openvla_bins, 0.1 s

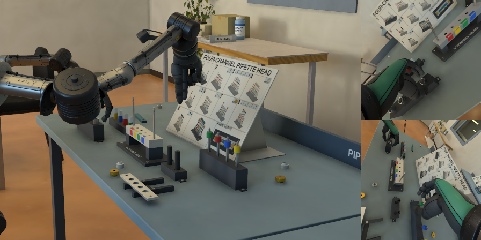R 1 -63 1594, 0 97 25, 8 -25 97, 33, tips 15 23 124, 24 71 125, 6 71 125, -10 40 66, -22 39 60. L -276 -7 1968, 0 97 24, -96 7 -26, 37, tips 15 -21 124, 24 -73 125, 6 -72 125, -10 -40 66, -22 -39 60. Base. Camera 548, 0 -97 -24

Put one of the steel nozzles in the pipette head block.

128 128 128 128 128 128 88 128 128 128 128 128 128 128 128 128 128 128 128 128 128 128 128 128 128 128 128 128 81 128 127 128 128 129 128 128 130 128 128 128 128 128 128 128 128 128 128
